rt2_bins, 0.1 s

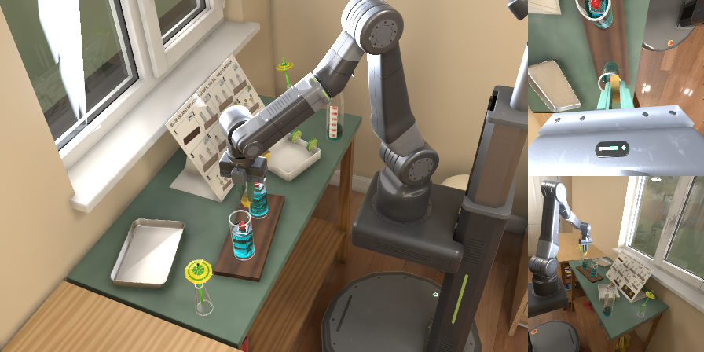R 413 258 221, 0 -1 -100, -99 -11 0, 12. Base. Camera -104 1158 1220, 34 -66 -67, -91 -41 -6

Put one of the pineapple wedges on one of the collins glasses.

0 130 139 127 127 128 131 237 128 128 128
